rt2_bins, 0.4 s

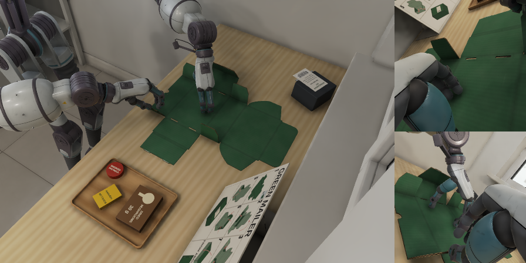R 502 -57 84, 33 28 -90, 68 60 43, 13, tips 26 44 152, 30 78 155, 6 78 155. L 636 98 22, 3 1 -100, -56 83 -1, 83, tips 21 -5 153, 30 -108 154, 6 -108 154. Base. Camera 945 -739 928, -23 59 -78, 92 39 2

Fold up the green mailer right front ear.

0 125 102 113 128 128 128 210 125 126 129 128 128 128 128 128 128 128 128 128 128 128 128 85 128 128 128 128 128 128 128 128 128 128 128 128
